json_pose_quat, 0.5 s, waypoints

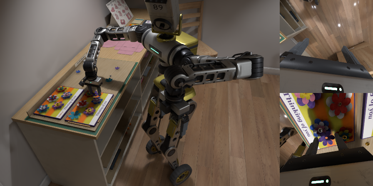R 415 -246 74, -1 0 -100, 62 -79 0, 53. L 323 429 349, 0 0 -100, 0 100 0, 110. Base. Camera 690 855 949, -37 -68 -63, -86 51 -4
{"right": {"position": [0.415, -0.246, 0.074], "rotation": [0.000, 0.945, 0.326, -0.003], "gripper": 0.053}, "left": {"position": [0.323, 0.429, 0.349], "rotation": [0.001, -0.001, 1.000, 0.001], "gripper": 0.110}, "base": [0.000, 0.000, 0.000]}

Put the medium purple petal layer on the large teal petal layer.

{"right": {"position": [0.548, -0.199, 0.074], "rotation": [0.001, 0.934, 0.357, 0.001]}}
